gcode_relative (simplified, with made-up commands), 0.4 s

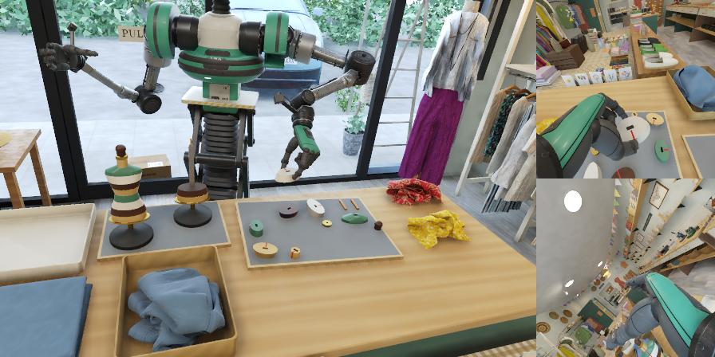R 383 -350 476, 54 83 17, 80 -56 22, 96, tips 15 -12 123, 21 106 124, 4 106 125, -13 107 122, -28 104 102. L 482 284 211, 27 -36 -89, -81 -59 -1, 28, tips 16 -16 124, 16 -72 125, 6 -45 63, -10 -43 56, -22 -42 51. Base. Camera 1429 239 697, -88 -2 -48, -6 100 7

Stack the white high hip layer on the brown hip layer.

T2 G91 G1 X-17.3 Y-103.3 Z49.0 A-0.1 B0.2 C-8.3 S12.3
